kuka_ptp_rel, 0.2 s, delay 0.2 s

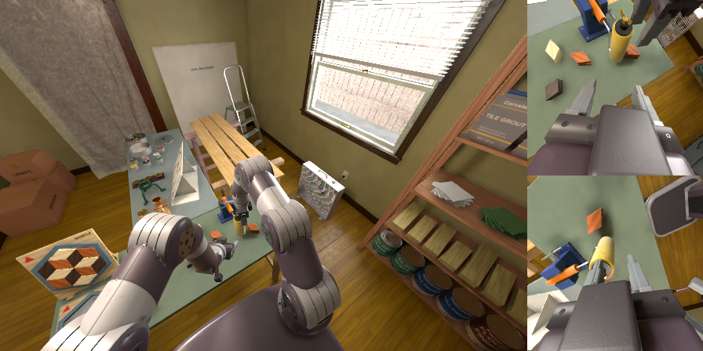R joints 3 46 22 82 1 29 103, 505 -210 1048, 1 1 -100, -96 28 -1, 44. L joints -39 30 45 100 1 -35 -1, 414 -92 1066, 52 -40 -76, -62 -79 -1, 66. Torso joints 932. Base. Camera 16 -44 1814, 64 -37 -68, -50 -86 0

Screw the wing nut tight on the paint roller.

R: PTP_REL {A1 -2.38, A2 0.74, A3 -0.45, A4 -1.10, A5 -0.14, A6 0.69, A7 0.98}
R: GRIP(43.8)
L: PTP_REL {A1 0.02, A2 0.04, A3 -0.02, A4 -0.05, A5 -0.03, A6 0.04, A7 0.01}
